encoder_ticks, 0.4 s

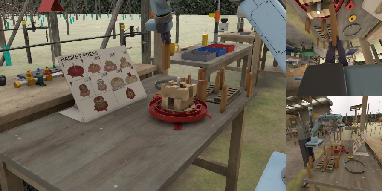R joints 27 40 22 60 -65 92 -128, 649 -255 1124, 4 -40 -92, 99 10 0, 8. Torso joints 506. Base. Camera 93 670 1256, 56 -76 -32, -81 -59 -1
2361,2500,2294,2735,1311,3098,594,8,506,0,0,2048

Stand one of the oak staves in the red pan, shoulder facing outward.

2361,2566,2323,2788,1320,2928,620,0,506,0,0,2048
